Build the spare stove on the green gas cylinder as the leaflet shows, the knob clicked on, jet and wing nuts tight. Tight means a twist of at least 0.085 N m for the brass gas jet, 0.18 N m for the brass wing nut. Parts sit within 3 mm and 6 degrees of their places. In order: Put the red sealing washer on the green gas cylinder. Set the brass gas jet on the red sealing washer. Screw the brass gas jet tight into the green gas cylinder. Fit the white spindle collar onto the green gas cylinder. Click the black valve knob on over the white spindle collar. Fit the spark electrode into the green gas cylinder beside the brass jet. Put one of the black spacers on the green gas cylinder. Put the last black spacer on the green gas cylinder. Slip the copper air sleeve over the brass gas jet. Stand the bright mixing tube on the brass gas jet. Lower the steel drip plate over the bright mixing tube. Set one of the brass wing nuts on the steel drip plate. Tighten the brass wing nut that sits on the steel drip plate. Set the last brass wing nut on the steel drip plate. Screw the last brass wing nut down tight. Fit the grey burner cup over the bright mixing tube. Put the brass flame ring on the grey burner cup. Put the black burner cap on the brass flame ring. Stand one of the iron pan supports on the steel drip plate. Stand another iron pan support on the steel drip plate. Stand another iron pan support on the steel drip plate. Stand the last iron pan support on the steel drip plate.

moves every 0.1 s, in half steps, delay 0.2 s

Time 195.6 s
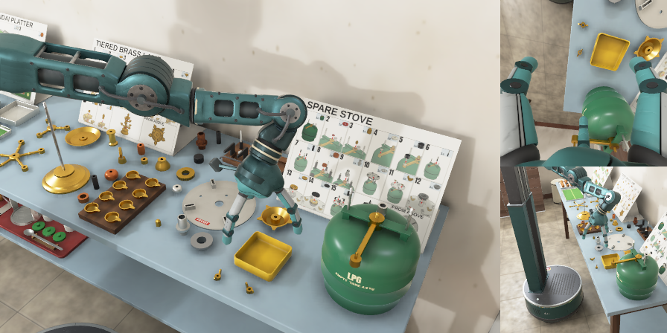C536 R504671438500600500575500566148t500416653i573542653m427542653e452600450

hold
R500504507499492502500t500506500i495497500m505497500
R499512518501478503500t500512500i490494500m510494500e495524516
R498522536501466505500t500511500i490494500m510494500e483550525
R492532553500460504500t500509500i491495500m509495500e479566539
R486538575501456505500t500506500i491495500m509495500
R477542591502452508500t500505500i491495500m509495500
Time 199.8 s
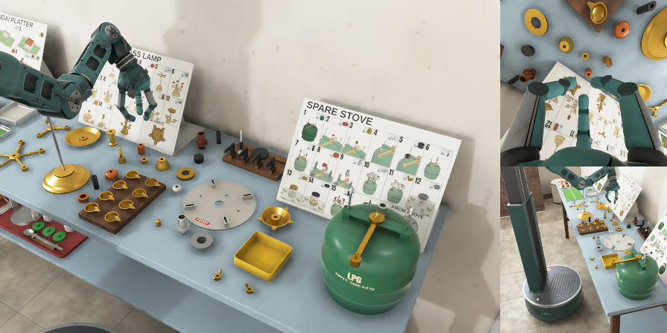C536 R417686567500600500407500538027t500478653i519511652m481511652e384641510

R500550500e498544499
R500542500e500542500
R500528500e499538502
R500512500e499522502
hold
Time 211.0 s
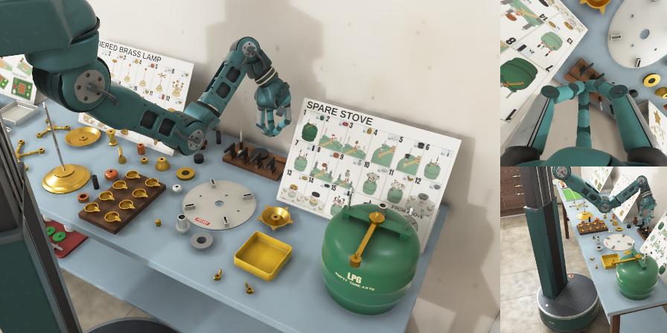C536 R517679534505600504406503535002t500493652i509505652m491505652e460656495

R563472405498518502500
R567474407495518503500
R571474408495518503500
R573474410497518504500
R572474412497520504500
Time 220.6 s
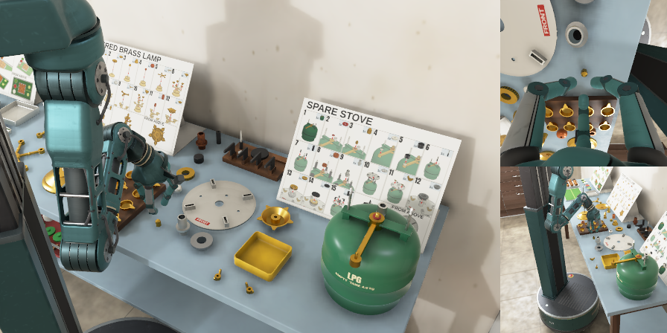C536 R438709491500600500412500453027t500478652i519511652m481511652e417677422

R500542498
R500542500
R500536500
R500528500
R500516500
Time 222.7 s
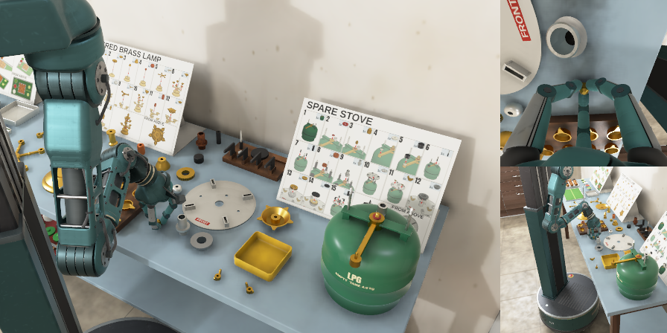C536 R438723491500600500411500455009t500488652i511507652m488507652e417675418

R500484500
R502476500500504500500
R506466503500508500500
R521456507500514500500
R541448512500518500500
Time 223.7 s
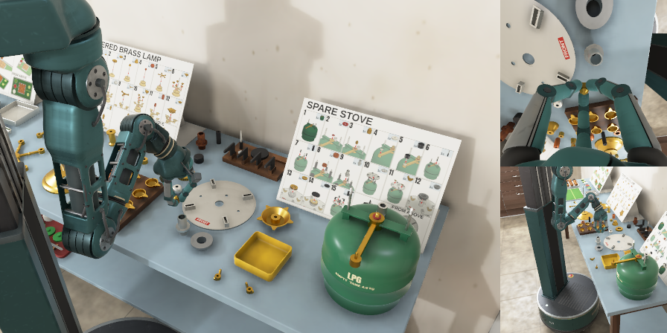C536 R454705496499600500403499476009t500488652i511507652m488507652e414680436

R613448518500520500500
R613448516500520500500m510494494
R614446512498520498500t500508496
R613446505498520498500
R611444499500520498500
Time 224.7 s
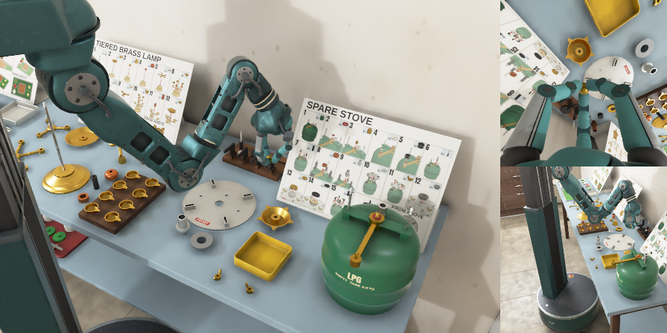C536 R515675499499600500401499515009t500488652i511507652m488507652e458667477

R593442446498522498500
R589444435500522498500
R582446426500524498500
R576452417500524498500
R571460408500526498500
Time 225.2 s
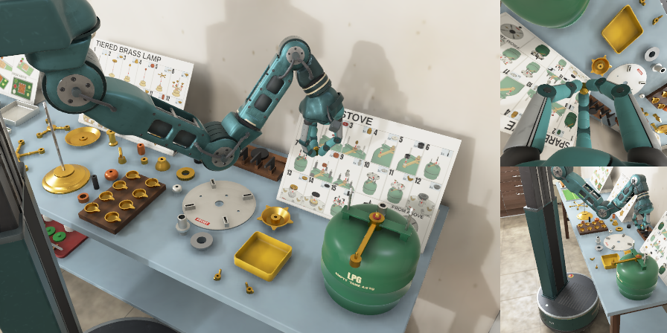C536 R541659484499600500406499535009t500488652i511507652m488507652e481651475

R564472399500528498500
R559484394498530498500
R550504399498530500500
R543522407500530498500
R532538426500526498500
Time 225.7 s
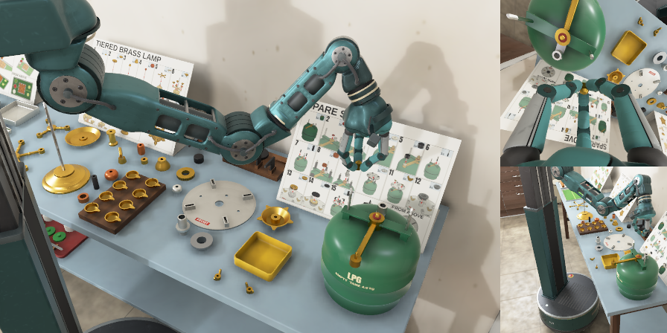C536 R559651457499600500419499558009t500489652i511507652m488507652e494637462

R524550449498522498500
R516550472498518498500
R510542487500512500500
R505524495500506500500
hold
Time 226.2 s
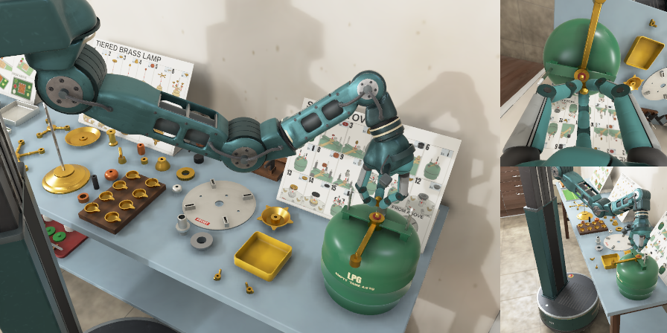C536 R566663442499600500433499574009t500489652i511507652m488507652e496634453

hold
hold
hold
R500504500498500498500
R500508498
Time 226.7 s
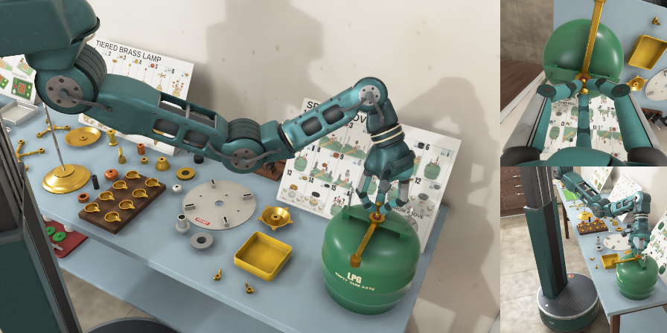C536 R567664442500600500434500575009t500489652i511507652m488507652e496635453

R500514498500500498500
R500516498
R500510500
hold
hold
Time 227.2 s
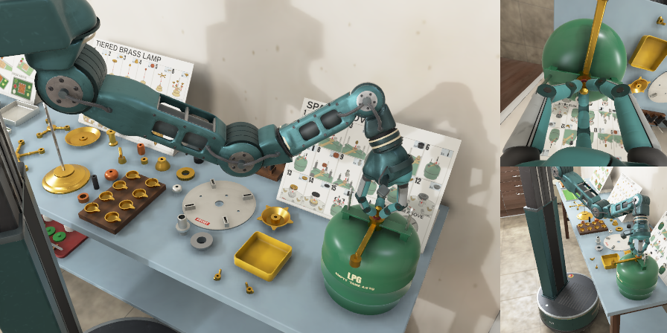C536 R567667441501600500434501575009t500489652i511507652m488507652e495637453

R498504500
R498506500
hold
hold
R498502500502532500500
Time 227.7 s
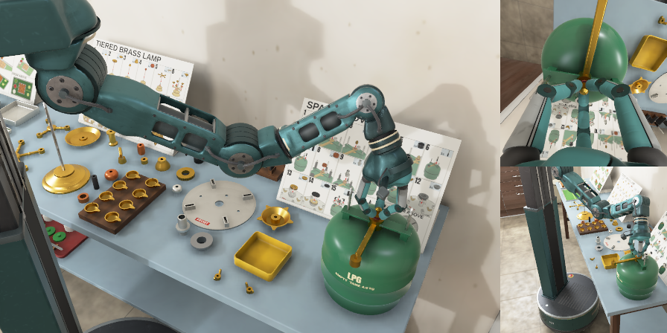C536 R567668441501600500434501575009t500489652i511506652m488507652e494638453

R498502500502564500500
R500502500500576502500
R500502500500576502500
R500500500500570500500t500508496i491494495m510493494
R500500500500562500500i491494495m510493495
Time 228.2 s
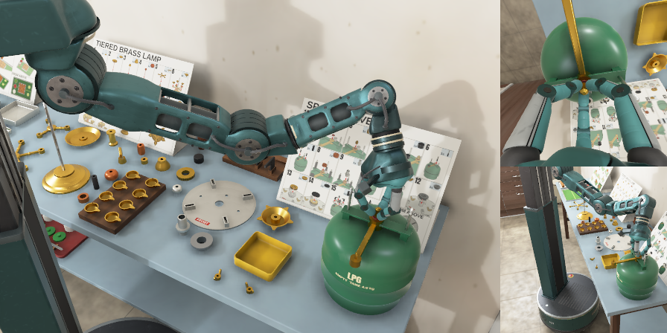C536 R567668441501600500474500597009t500489652i511506652m488507652e498631454

R500500500500548502500i491494495m510493495
R500500498500524500500i491494495m510493495
R500502498500506500500i491494495m510493494
Ri491494495m510493494
Ri491494495m510493494
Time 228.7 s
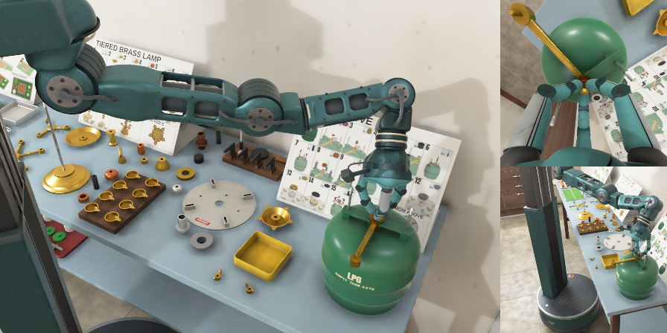C536 R567668441501600500515500599009t500489652i511507652m488507652e503614455

Ri491494495m510493494
R500500500500498500500t500504498i495497497m505496497
R500502500500492500500t500501500i499500500m501500500
R500502498500480500500t500499500i501500500m499500500
R500502500500462500500t500498500i501501500m499501500
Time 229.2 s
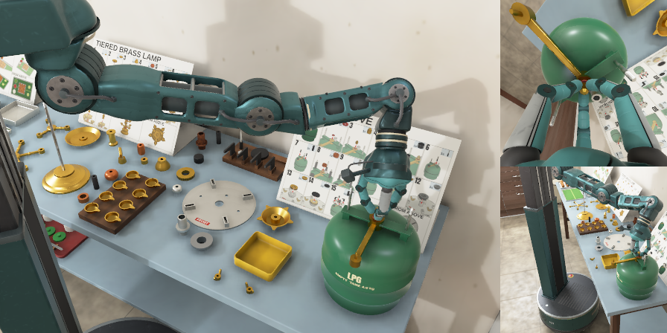C536 R567668441501600500514500599009t500488652i512507652m488507652e503614455

R500502500500444500500t500498500i502501500m498501500
R500502500500434500500t500497500m498501500
R500500500498444500500t500490500i507504500m493504500
R498500502498472500500t500491500m493504500
R499500504500492500500i505503500
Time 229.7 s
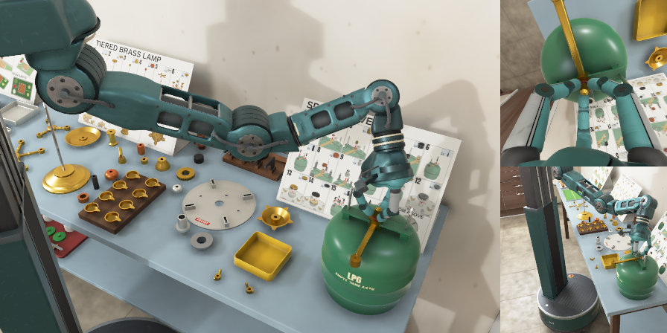C536 R567669441500600500470500595016t500485652i514508652m485509653e499629455

Rm499501500
R500500500
hold
hold
hold
R491500509
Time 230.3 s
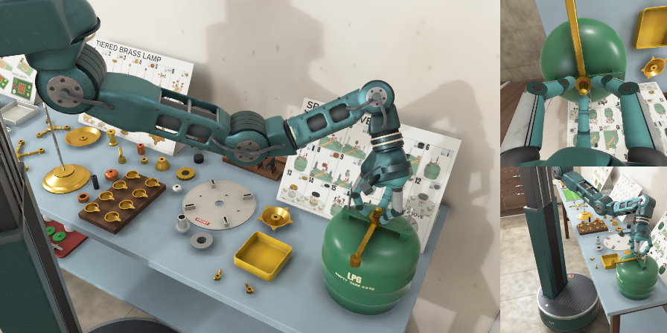C536 R567669441500600500463500593030t500477652i520512652m480512652e497632455

R482500513
R470500499
R464500482
R490500474
R524500475
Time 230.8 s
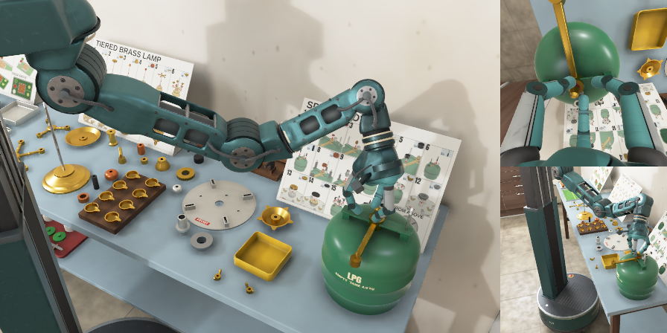C536 R562669442501600500463501593030t500477652i520512652m480512652e495636455

R537500473
R540498466
R530502487m506497498
R517500521500502500500m506496498
R492498541m502499499
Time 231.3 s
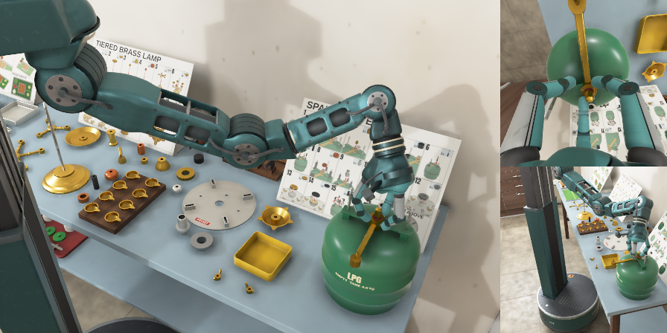C536 R567669436500600500463500593032t500477652i520512652m477513653e497632452

R467498541
R455500515m499500500
R460500486
R492502470
R526502474
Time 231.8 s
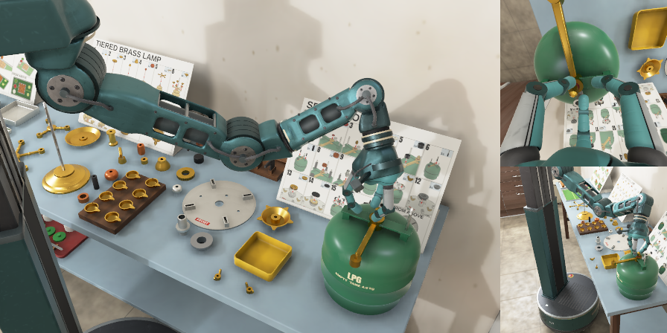C536 R562668443501600499463501593029t500477652i520512652m480511652e495636455

R537500473
R540498464
R530502487
R517500521m506497499
R492498541m502499500
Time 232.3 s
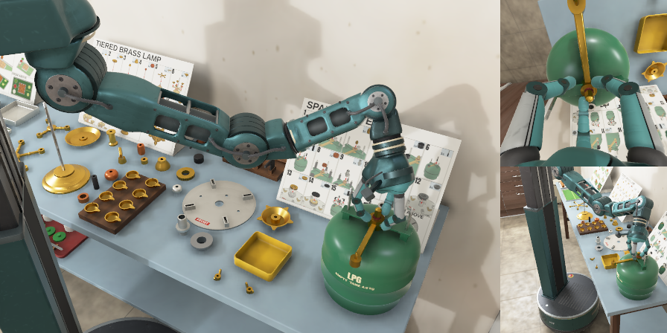C536 R567669436500600500463500593032t500477652i520512652m477513653e497632452

R465498541
R455500515
R462500486
R492502470
R525500471
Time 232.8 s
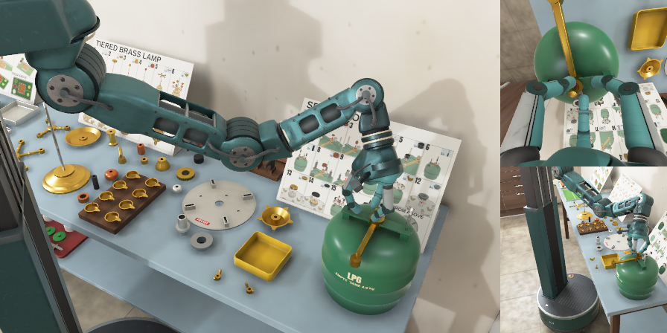C536 R562668443501600499463501593029t500477652i520512652m480511653e495636455

R537500473
R540498464
R533502485
R519502519m506496497
R492498541m502499499
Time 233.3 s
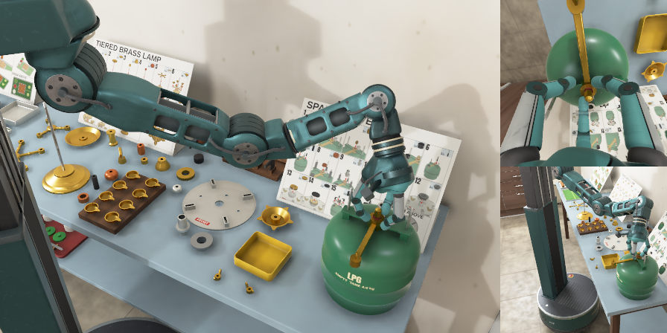C536 R567669436500600500463500593032t500477652i520512652m477513654e497632452

R465496543
R455498515
R460500484
R492502470
R526502474
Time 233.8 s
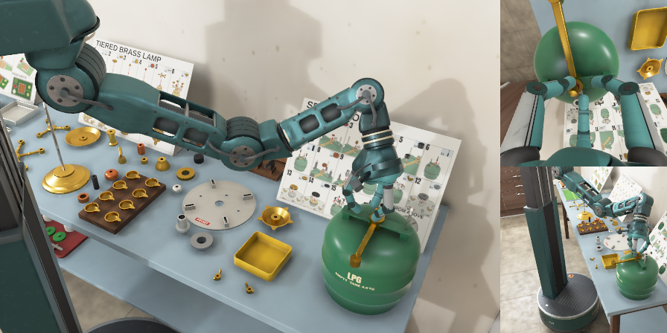C536 R562668443501600499463501593029t500477652i520512652m480511652e495636455

R537500473
R538498465m501499500
R530502487
R517502519m506497498
R490498541m502499499
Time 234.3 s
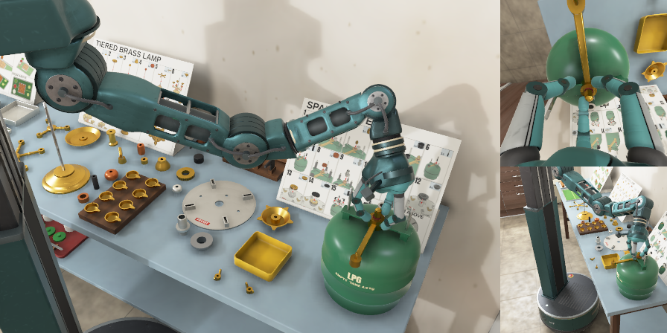C536 R567669436500600500463500593032t500477652i520512652m477513653e497632452

R465496541
R457500516
R462502486
R492502470
R525500471
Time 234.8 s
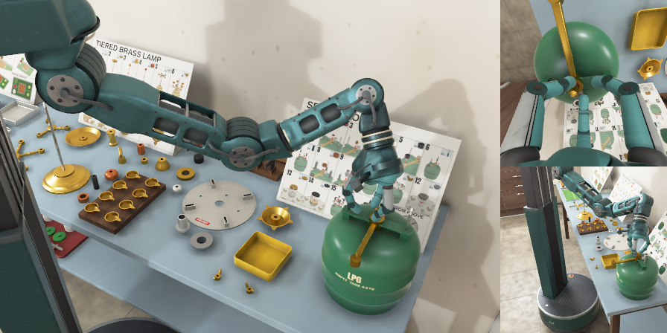C536 R562669443501600499463501593029t500477652i520512652m480511652e495636455

R537498473
R540498466m501500500
R530502487m506497499
R517502519m506497498
R492498541m502499499
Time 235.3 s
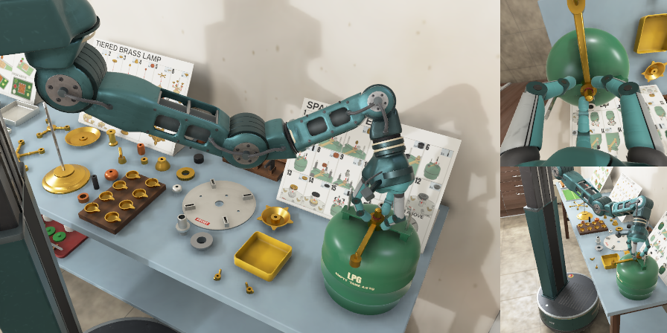C536 R567669436500600500463500593032t500477652i520512652m477513653e497632452

R469496544
R475500529m499500500
R493500507
R501502496
hold
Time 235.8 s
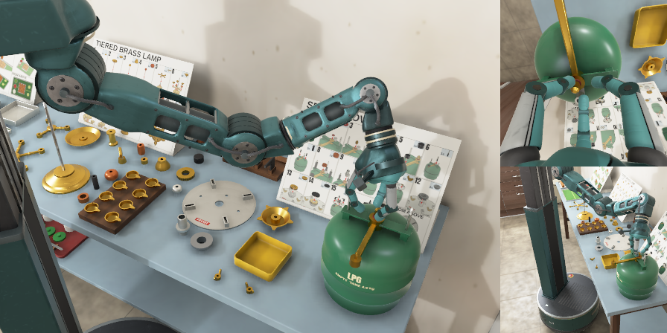C536 R564668444501600499463501593031t500475653i520512652m480511652e496634456

hold
hold
R498498502
hold
hold
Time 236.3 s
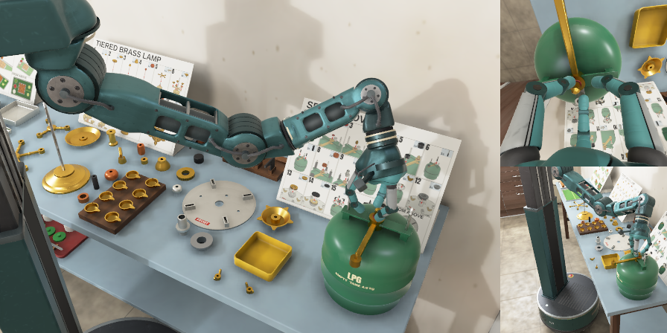C536 R564669444500600500463500593030t500476653i520512652m480512652e496634456

hold
Rt500502499
hold
R491500495
R470500483
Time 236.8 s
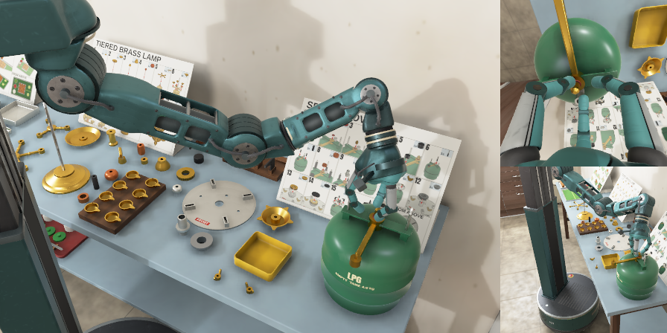C536 R564668444500600500463500593030t500476653i520512652m480512652e496634456

R477498476t500501500
R510498477t500499500
R532500477
R537500467
R537500471m502499500
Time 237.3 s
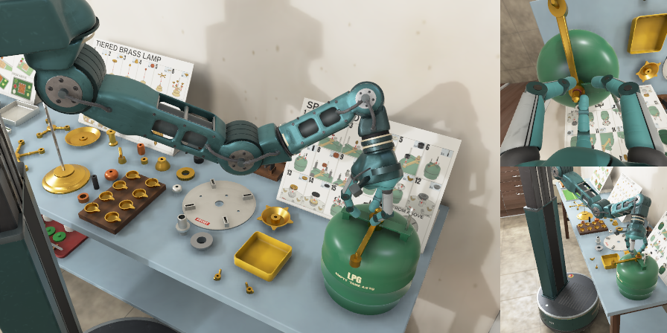C536 R562668440499600500463499593030t500477652i520512652m480512652e495637454

R526502502m506496498
R505500533m504498499
R477496545m501499500
R459498530
R456500499
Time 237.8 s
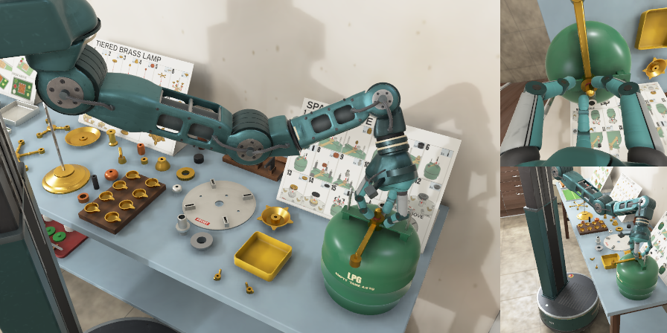C536 R568668440500600500463500593030t500477652i520512652m480511652e498630454

R475502476
R511502471
R532500475
R537498467
R534500475
